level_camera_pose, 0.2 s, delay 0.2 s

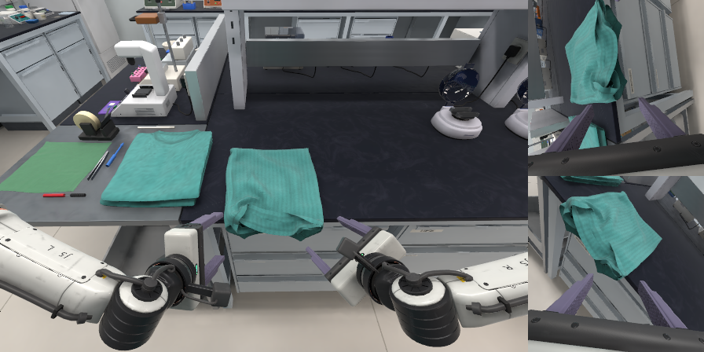R 148 477 278, -18 64 74, 74 -42 53, 92. L -108 474 275, 18 64 75, 2 76 -65, 92. Base. Head 0 45. Camera 1375, 0 70 71, 100 0 0
R537619319482564574574458553092 L473619319518564575502576435092 B500500500 E500500

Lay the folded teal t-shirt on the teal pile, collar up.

R537622319481551584558437551089 L474621319520550584501586449088
